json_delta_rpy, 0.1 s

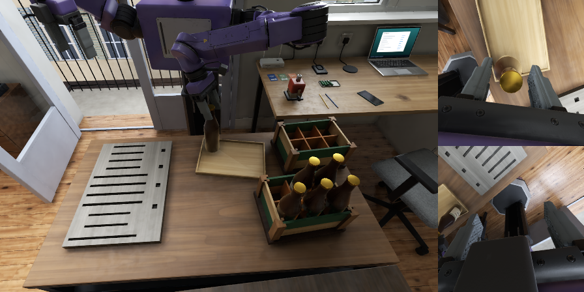R 402 -239 412, 0 0 -100, -34 -94 0, 94. L 377 127 202, 15 35 -93, 92 -39 0, 54. Base. Camera 948 204 669, -66 -6 -75, -9 100 0

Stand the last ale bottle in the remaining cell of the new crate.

{}
